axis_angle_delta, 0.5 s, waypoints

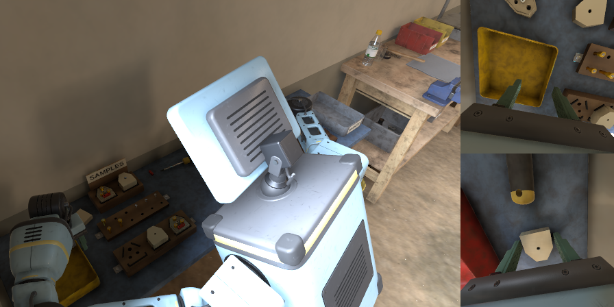R 569 -361 18, 0 0 -100, 98 -19 0, 64. L 537 348 98, -1 0 -100, -18 -98 0, 62. Base. Camera -72 498 973, 40 -61 -68, -79 -61 7

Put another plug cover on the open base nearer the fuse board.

right position: 0.0 0.0 -0.1; rotation: 0.09 -0.26 0.96 0.2; gripper: 2.4
left position: 0.0 0.0 0.0
